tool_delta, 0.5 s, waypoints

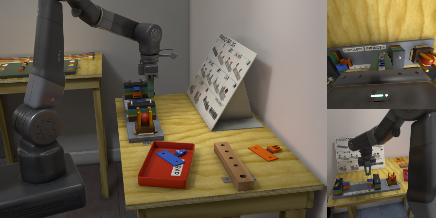R -59 475 1407, -1 100 -1, 14 -1 -99, 14. Base. Camera 1395, -1 36 93, 100 2 0

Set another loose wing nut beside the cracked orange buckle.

R500498565500500500486 B500500500
